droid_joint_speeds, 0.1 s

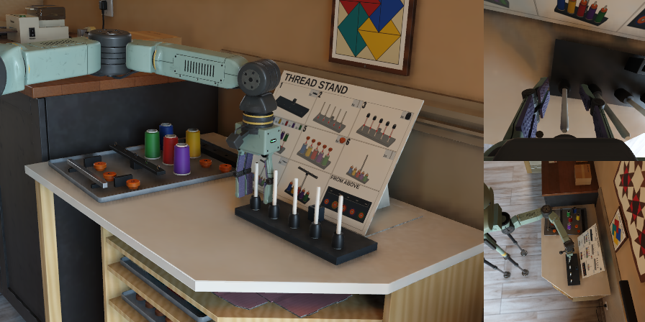R joints -17 91 94 91 89 86 101, 713 -264 58, 0 0 -100, 8 -100 0, 54. Torso joints 604. Base. Camera -231 -1182 538, 67 68 -30, 72 -69 2

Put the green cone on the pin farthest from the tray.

[-0.03, 0.26, -0.24, -0.02, -0.26, 0.24, 0.01, 0.55, 0.000, 0.000, 0.000, 0.00]
